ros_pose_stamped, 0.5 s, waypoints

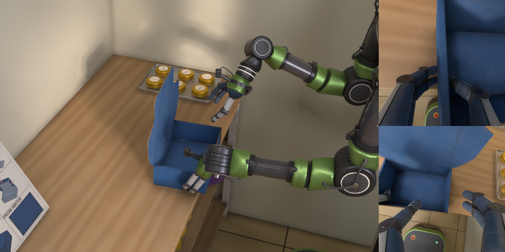R 544 -53 171, 55 5 -83, 28 -95 12, 79, tips 0 -49 145, 12 48 147, -12 47 146. L 551 166 28, 47 -9 -88, -4 -100 8, 5, tips 0 8 140, 12 -15 148, -12 -13 147. Base. Camera 234 1300 1094, 23 -78 -59, -95 -30 4
right_pose: {position: {x: 0.5435, y: -0.0532, z: 0.1706}, orientation: {x: 0.944, y: 0.154, z: 0.289, w: 0.019}}
right_gripper: {position: 0.0790}
right_thumb: {thumb_x: 0.0000, thumb_y: -0.0486, thumb_z: 0.1454}
right_index: {index_x: 0.0115, index_y: 0.0477, index_z: 0.1469}
right_middle: {middle_x: -0.0115, middle_y: 0.0474, middle_z: 0.1462}
left_pose: {position: {x: 0.5512, y: 0.1658, z: 0.0280}, orientation: {x: 0.969, y: -0.008, z: 0.242, w: 0.043}}
left_gripper: {position: 0.0050}
left_thumb: {thumb_x: 0.0000, thumb_y: 0.0078, thumb_z: 0.1405}
left_index: {index_x: 0.0115, index_y: -0.0152, index_z: 0.1475}
left_middle: {middle_x: -0.0115, middle_y: -0.0135, middle_z: 0.1467}
base: {forward: 0.0000, left: 0.0000, turn_left: 0.000}

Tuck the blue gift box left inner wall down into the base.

right_pose: {position: {x: 0.5486, y: -0.0601, z: 0.1875}, orientation: {x: 0.922, y: 0.244, z: 0.292, w: 0.076}}
right_gripper: {position: 0.0690}
right_thumb: {thumb_x: 0.0000, thumb_y: -0.0436, thumb_z: 0.1454}
right_index: {index_x: 0.0115, index_y: 0.0437, index_z: 0.1469}
right_middle: {middle_x: -0.0115, middle_y: 0.0414, middle_z: 0.1462}
left_pose: {position: {x: 0.5476, y: 0.1521, z: 0.0273}, orientation: {x: 0.969, y: -0.023, z: 0.240, w: 0.046}}
left_gripper: {position: 0.0000}
left_thumb: {thumb_x: 0.0000, thumb_y: -0.0066, thumb_z: 0.1326}
left_index: {index_x: 0.0115, index_y: 0.0013, index_z: 0.1415}
left_middle: {middle_x: -0.0115, middle_y: 0.0010, middle_z: 0.1408}
